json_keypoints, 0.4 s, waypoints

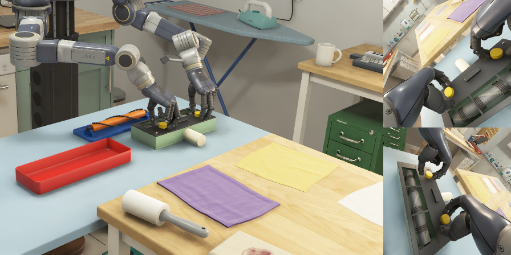R 621 -86 65, 0 -1 -100, 74 67 -1, 30, tips 15 24 124, 24 69 125, 6 70 125, -10 40 63, -22 40 56. L 618 76 66, -1 1 -100, -100 10 1, 32, tips 14 -23 124, 24 -70 125, 6 -70 126, -10 -41 64, -22 -40 57. Base. Camera 1862 -1255 768, -64 67 -38, 70 71 7
{"right": {"points": [620.8, -84.8, 184.7, 602.1, -102.6, 64.9, 639.4, -68.8, 64.6], "thumb": [15.2, 24.0, 124.3], "index": [23.9, 69.1, 125.0], "middle": [6.3, 69.7, 125.1], "ring": [-10.1, 40.2, 63.1], "little": [-21.7, 39.9, 56.0]}, "left": {"points": [619.1, 75.2, 185.9, 592.7, 78.4, 66.1, 644.2, 73.4, 65.8], "thumb": [14.5, -23.4, 124.3], "index": [24.2, -70.0, 125.4], "middle": [6.4, -70.3, 125.6], "ring": [-9.9, -40.9, 63.6], "little": [-22.0, -39.9, 57.1]}, "base": [0.0, 0.0, 0.000]}

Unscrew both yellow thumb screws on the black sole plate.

{"right": {"points": [620.7, -83.5, 185.3, 594.8, -86.3, 65.4, 645.2, -82.2, 65.1], "thumb": [15.3, 23.7, 124.3], "index": [23.9, 70.2, 125.0], "middle": [6.3, 69.3, 125.0], "ring": [-10.1, 40.3, 65.7], "little": [-21.8, 39.8, 58.9]}, "left": {"points": [618.7, 76.0, 186.1, 599.5, 94.3, 66.2, 637.9, 59.1, 66.0], "thumb": [15.4, -23.4, 124.3], "index": [24.1, -70.7, 125.5], "middle": [6.4, -70.4, 125.6], "ring": [-9.9, -40.7, 66.3], "little": [-21.0, -39.9, 59.1]}, "base": [-0.1, 0.0, 0.000]}
